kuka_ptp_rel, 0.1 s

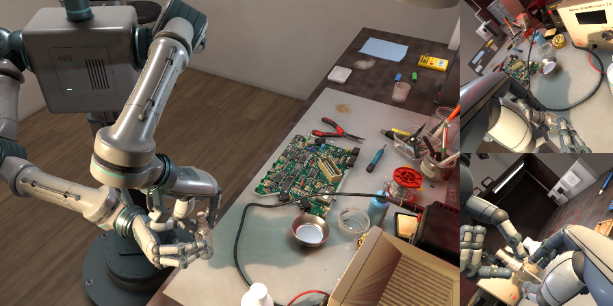R joints 55 1 112 71 -22 11 -23, 607 285 111, 2 100 3, 100 -2 1, 25, tips 15 27 122, 24 66 123, 5 67 123, -8 29 64, -17 31 57. L joints 127 14 29 57 75 131 -93, 603 289 150, 1 0 -100, 49 -87 1, 15, tips 15 -32 121, 24 -63 123, 6 -62 122, -8 -29 64, -17 -31 57. Torso joints 734. Camera 1054 307 694, -76 6 -65, 7 100 0

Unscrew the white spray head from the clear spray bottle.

R: PTP_REL {A1 0.00, A2 -0.03, A3 0.02, A4 -0.10, A5 0.02, A6 -0.07, A7 0.03}
R: GRIP(9.2)
L: PTP_REL {A1 -0.10, A2 -0.06, A3 -0.02, A4 -0.16, A5 0.00, A6 0.03, A7 -0.08}
L: GRIP(16.1)
L: SET_thumb({thumb_x -0.5, thumb_y 5.2, thumb_z 1.1})
L: SET_index({index_x 0.5, index_y -4.3, index_z 0.5})
L: SET_middle({middle_x 0.0, middle_y -2.8, middle_z 0.6})
